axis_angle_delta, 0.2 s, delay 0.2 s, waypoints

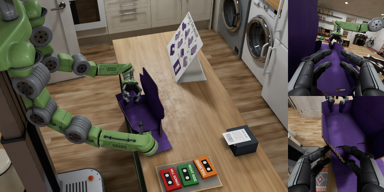R 484 -153 906, -2 77 -64, 100 3 1, 32, tips 18 -23 147, 18 24 146, -18 24 146, -18 -24 146. L 490 83 963, -2 -100 -7, -99 1 17, 22, tips 19 19 146, 18 -19 147, -18 -19 147, -18 19 147. Base. Camera 366 -1218 2112, 11 75 -66, 98 -19 -5

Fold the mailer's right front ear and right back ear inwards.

right position: 0.1 0.0 -0.1; rotation: -0.34 0.78 -0.53 0.1; gripper: 3.0; thumb: 0.0 0.2 0.0; index: 0.0 0.0 0.0; ring: 0.0 0.0 0.0
left position: -0.5 -0.2 -1.5; rotation: -0.32 -0.94 0.14 6.3; gripper: 2.2; thumb: 0.0 0.0 0.0; index: 0.0 0.0 0.0; middle: 0.0 -0.4 0.0; ring: 0.0 0.0 0.0
base: 0.0 0.0 0.0
